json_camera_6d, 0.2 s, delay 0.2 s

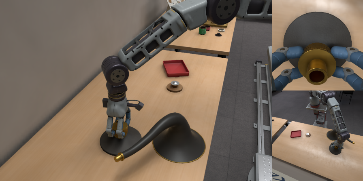R -60 147 924, 3 84 55, -22 54 -81, 41, tips 19 -29 133, 18 28 131, -18 28 132, -18 -29 132. Camera 677, -2 -84 -54
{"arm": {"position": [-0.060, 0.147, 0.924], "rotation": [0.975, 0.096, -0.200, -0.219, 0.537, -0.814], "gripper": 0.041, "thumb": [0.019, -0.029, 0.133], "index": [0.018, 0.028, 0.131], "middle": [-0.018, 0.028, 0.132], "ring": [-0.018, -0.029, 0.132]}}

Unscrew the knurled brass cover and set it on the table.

{"arm": {"position": [-0.060, 0.152, 0.927], "rotation": [0.818, -0.329, 0.471, 0.574, 0.437, -0.692], "gripper": 0.026, "thumb": [0.019, -0.013, 0.126], "index": [0.018, 0.004, 0.120], "middle": [-0.018, 0.004, 0.120], "ring": [-0.018, -0.003, 0.119]}}
